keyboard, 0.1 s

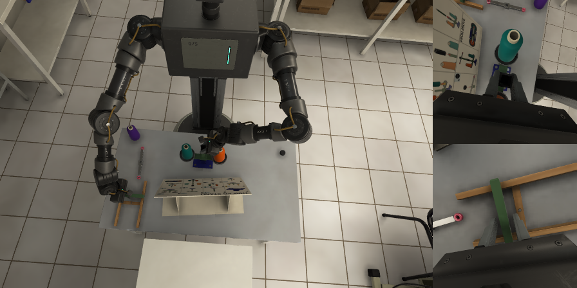R -386 1366 293, 24 97 -2, -7 0 -100, 34. L -8 1201 492, -50 87 4, 7 0 100, 23. Base. Camera 1388, 4 92 40, 100 -5 0

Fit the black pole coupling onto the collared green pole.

L> r4 x9
